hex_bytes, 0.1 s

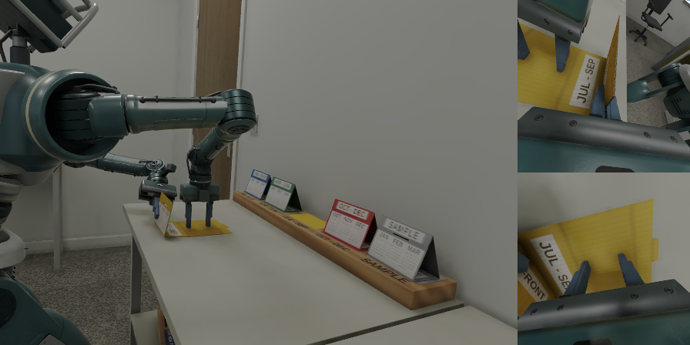R -162 324 1042, 0 100 0, 89 0 45, 50. L -280 302 1031, 28 52 -81, -87 -21 -44, 1. Base. Camera 340, 1 15 99, 100 -7 0

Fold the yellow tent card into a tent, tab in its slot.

8017FE80D8008008008AF84E7F27D777E80174DFFF800800800
